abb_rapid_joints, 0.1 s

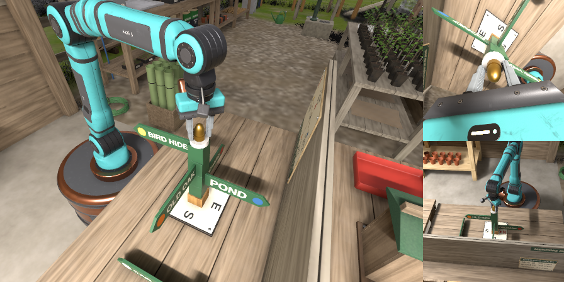R joints -3 5 84 0 91 -147, 710 40 335, 0 0 -100, -49 -87 0, 40. Camera 1012 -281 712, -46 57 -68, 75 66 5
MoveAbsJ [-3.4,5.3,83.8,0.2,90.8,-147.3], vmax, fine, tool0;
g_MoveTo 40.3;

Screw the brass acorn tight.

MoveAbsJ [-3.5,5.3,83.7,0.2,90.8,-150.3], vmax, fine, tool0;
